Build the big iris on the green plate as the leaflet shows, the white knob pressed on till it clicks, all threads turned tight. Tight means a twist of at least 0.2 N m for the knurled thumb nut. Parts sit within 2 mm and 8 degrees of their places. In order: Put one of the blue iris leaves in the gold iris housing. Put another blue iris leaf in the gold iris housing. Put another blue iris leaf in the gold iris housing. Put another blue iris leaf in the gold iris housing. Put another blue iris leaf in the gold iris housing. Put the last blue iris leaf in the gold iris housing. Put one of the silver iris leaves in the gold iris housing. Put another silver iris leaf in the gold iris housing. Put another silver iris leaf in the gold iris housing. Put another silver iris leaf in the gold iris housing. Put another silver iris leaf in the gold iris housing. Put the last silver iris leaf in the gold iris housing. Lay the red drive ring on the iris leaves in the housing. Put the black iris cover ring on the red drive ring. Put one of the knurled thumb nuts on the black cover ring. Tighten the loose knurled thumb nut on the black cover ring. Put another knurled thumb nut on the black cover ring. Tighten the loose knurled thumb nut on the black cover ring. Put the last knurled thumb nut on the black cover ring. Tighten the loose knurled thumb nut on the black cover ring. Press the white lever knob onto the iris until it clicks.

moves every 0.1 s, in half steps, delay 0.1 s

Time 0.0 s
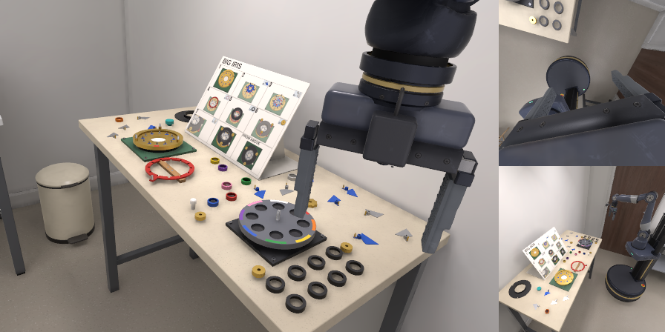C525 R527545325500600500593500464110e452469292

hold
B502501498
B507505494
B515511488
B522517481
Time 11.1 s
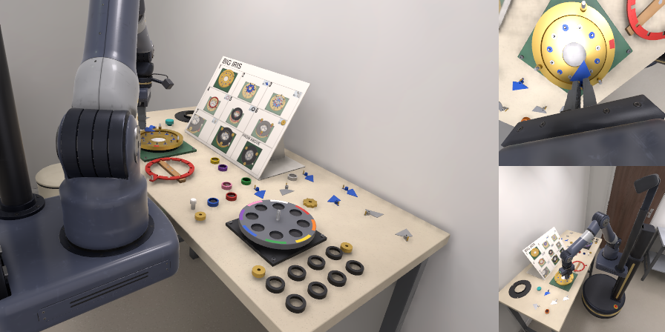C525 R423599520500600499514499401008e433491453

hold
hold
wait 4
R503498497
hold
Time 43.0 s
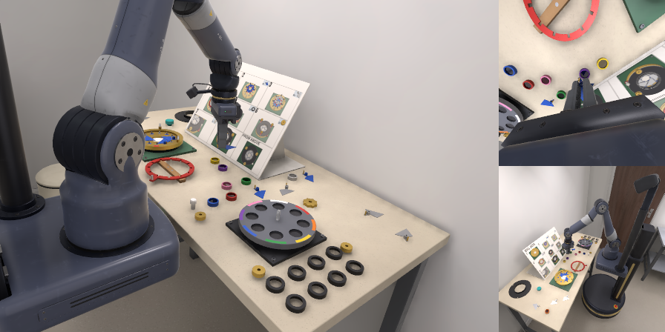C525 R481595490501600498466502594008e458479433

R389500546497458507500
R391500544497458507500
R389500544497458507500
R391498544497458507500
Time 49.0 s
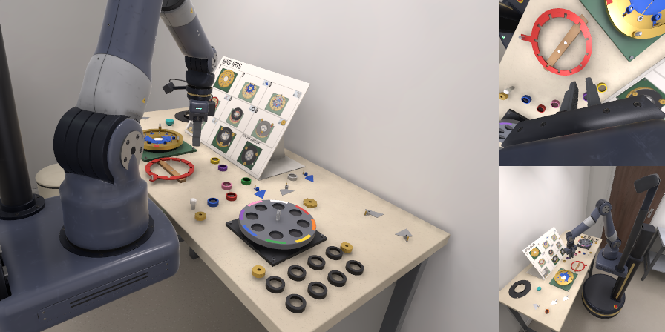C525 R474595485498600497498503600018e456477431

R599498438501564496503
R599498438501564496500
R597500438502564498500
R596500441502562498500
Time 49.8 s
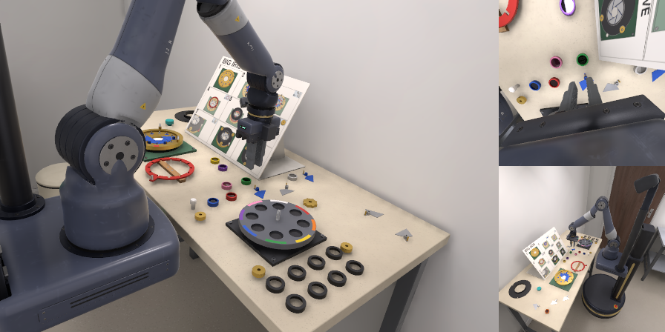C525 R512598463499600500574500567021e472478422

R514526491500508498500
R503518497
R498510498
R498502498500500500500
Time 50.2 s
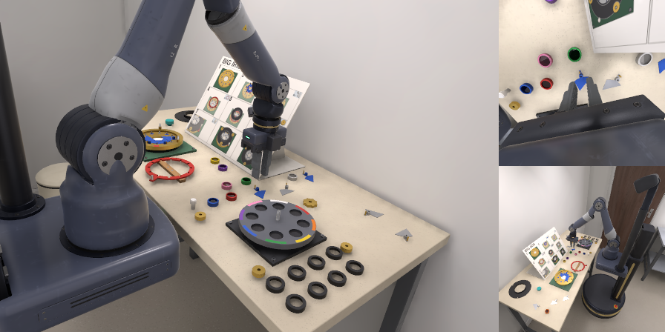C525 R514603462500600500577500564021e475480423

hold
hold
hold
R500514498
R500530498502502500500
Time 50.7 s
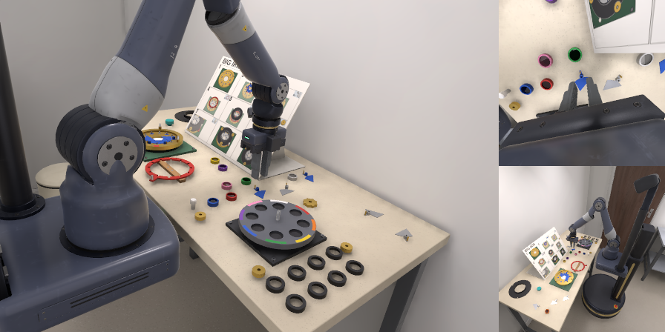C525 R514604462500600500577500564021e476480424

R499536496
R499536496
R500528498
R500518498
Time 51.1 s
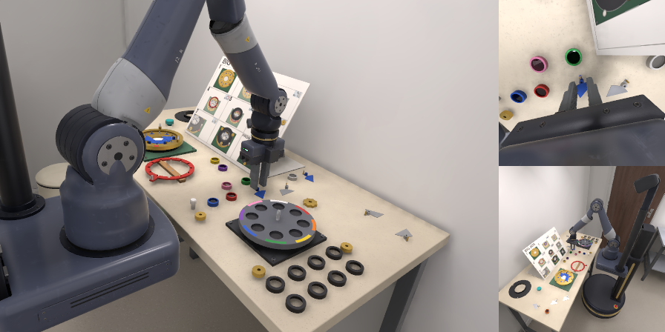C525 R514612461500600501578500563021e480484427

R500508500
hold
hold
R500498498500500498479
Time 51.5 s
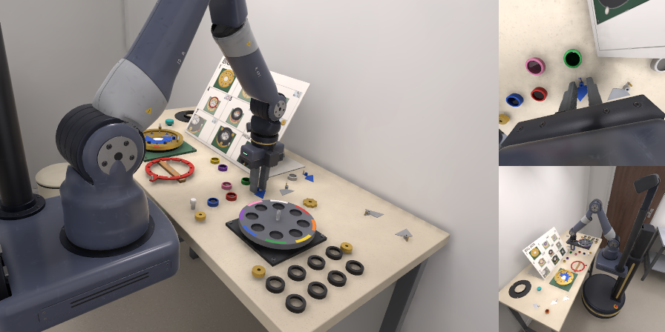C525 R514613462500600501577500563021e480484428

hold
R500498498500500500500
hold
hold
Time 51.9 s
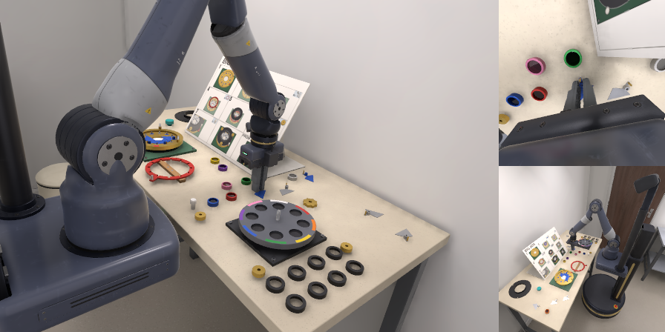C525 R514613461501600501577499563008e480484428

hold
R500486498
R498470498
R494450501
R490434508
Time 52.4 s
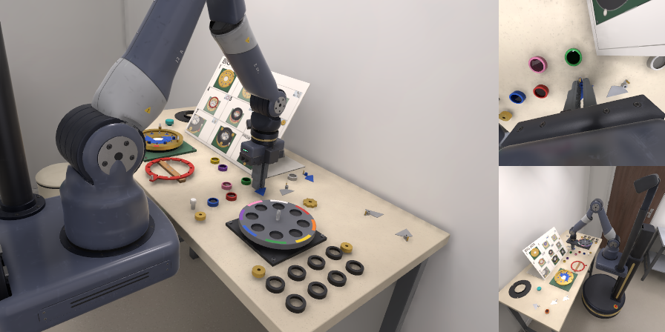C525 R514608461501600501577499563008e477481425

R472434522
R453446537
R433468551
R420486564
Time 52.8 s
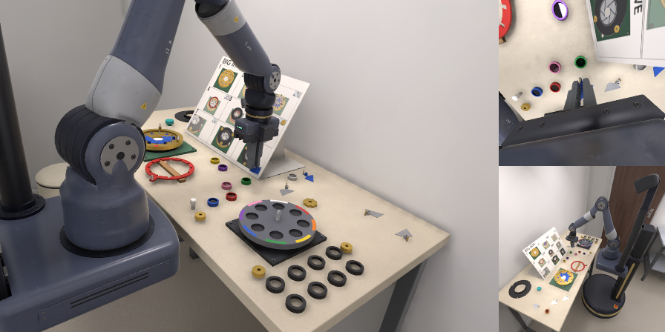C525 R506596468501600501577499563008e467476423

R413498572
R411500572
R409500572500502502500
R410500574
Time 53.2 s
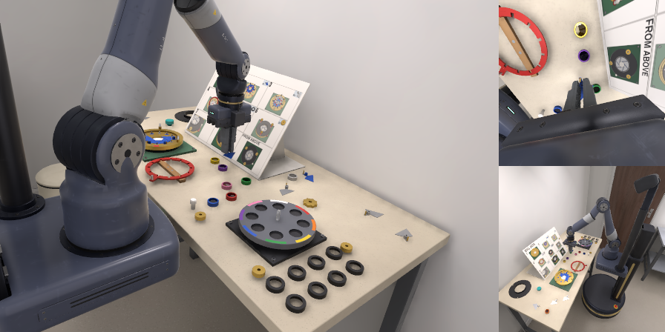C525 R487595483501600500578499563008e459477430

R410500574
R409500572502500500500
R410500574
R411500574
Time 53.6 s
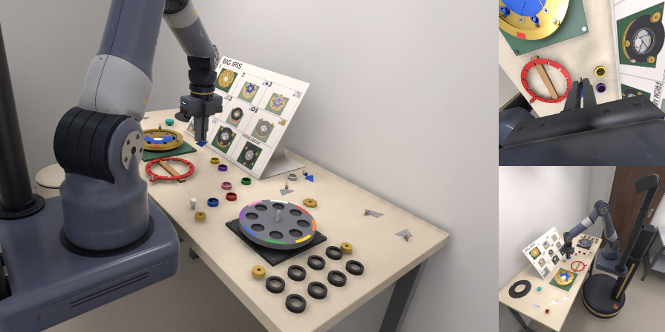C525 R466595500501600500578499563008e451481439

R413498572
R411498572
R411500572
R413502570502502502500
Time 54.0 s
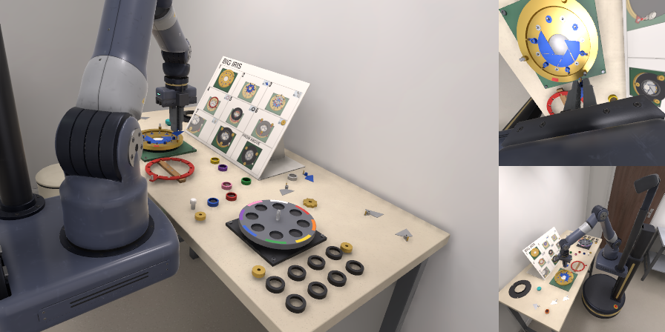C525 R446595516501600500578499563008e443487449

R423506561
R437514550
R457522536500500500500
R474526520
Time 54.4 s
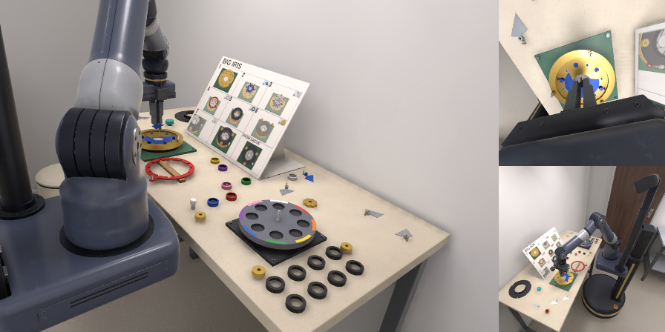C525 R430597529501600501579499562008e436496458

R490522508
R498516500
R502508498
hold
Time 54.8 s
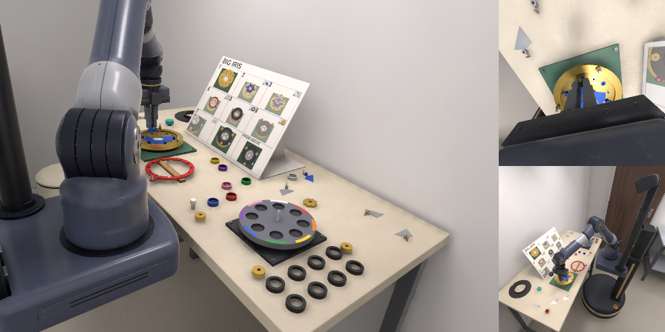C525 R428602531501600501579499562008e435498460

hold
hold
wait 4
R502502498502490502500
R502506498502480502500
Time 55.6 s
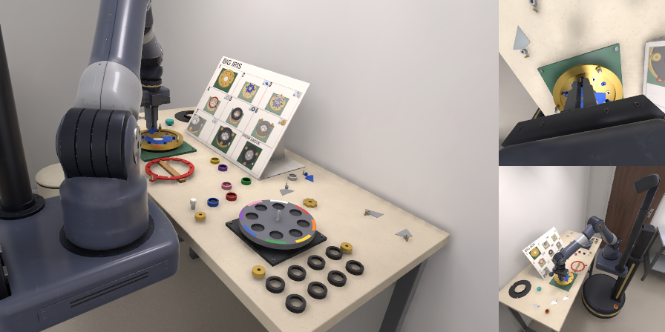C525 R428602531500600501577499564008e435498460

R500510498500486502500
R500512498
R500510498
R502508498
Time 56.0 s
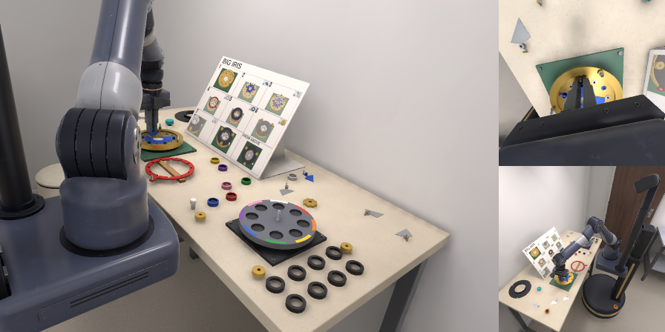C525 R428605531499600501573500569008e435499461

R502508498
hold
R500502498
hold
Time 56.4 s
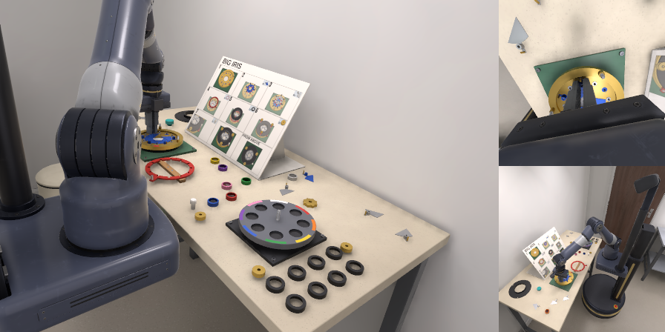C525 R428606531499600501573500569008e435499461

hold
hold
R500500498500500500510
R500500498500500500506
hold
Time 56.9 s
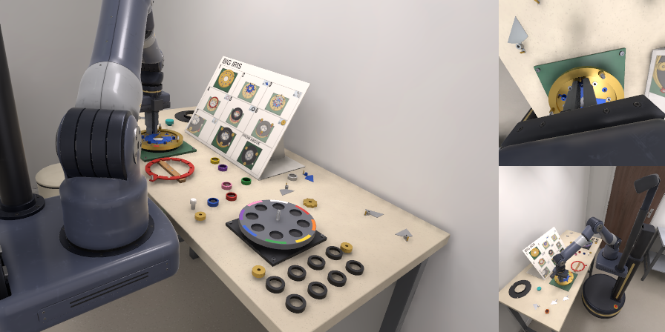C525 R428606531500600501572500569017e435500461

hold
hold
hold
R502492498
R502484498
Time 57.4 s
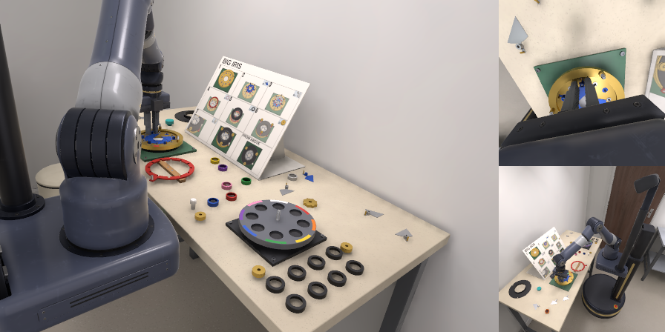C525 R428606531500600501573500569014e435499461

R507470494
R514458489
R532454477502500500500
R552462464502500502500
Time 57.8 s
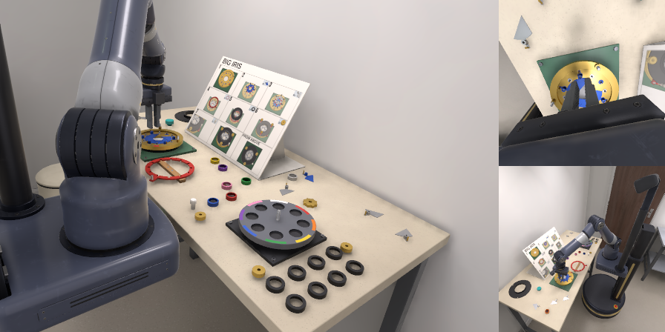C525 R432598529500600502573499569014e437494456

R575474449
R591488438500500502503
R596496435
R600498432502500502500
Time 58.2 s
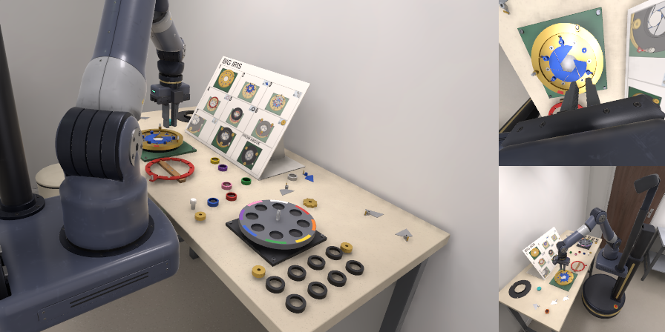C525 R450595517498600503573500569017e446486447

R600498432
R598498432
R598500432500500502500
R598498432502500502503
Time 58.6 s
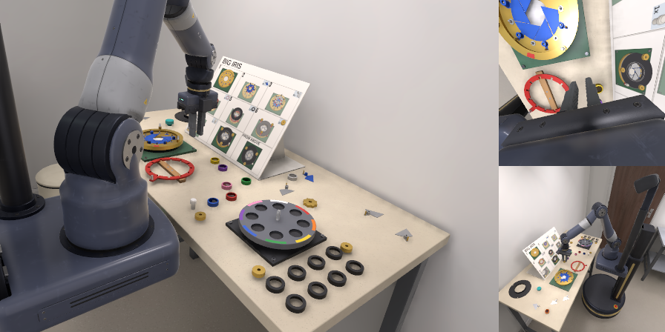C525 R472595502496600504573500569017e456481438

R600498434
R598498432500500502500
R600500432500502502500
R600498432502502500504
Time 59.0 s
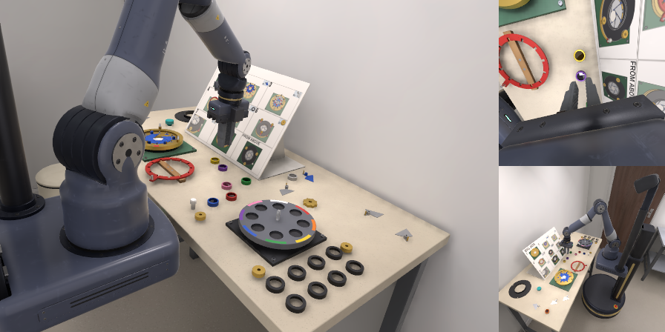C525 R495595488495600506573500568019e466480431

R596498433502500500500
R598500434
R598500440500500502500
R597500449
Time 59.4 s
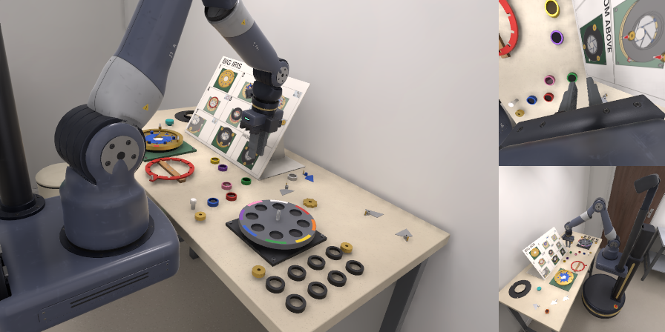C525 R517595474494600507573500568021e476481425

R595500474502500502500
R589500506
R584498541
R580500567502500500500
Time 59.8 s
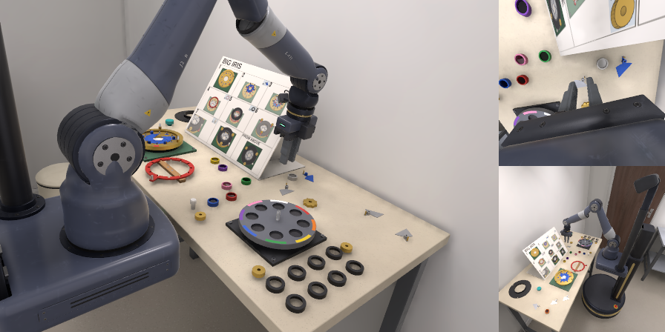C525 R537595475493599508573500568021e487488427

R569508573502500502500
R556516564
R541524547
R527528529502502500500
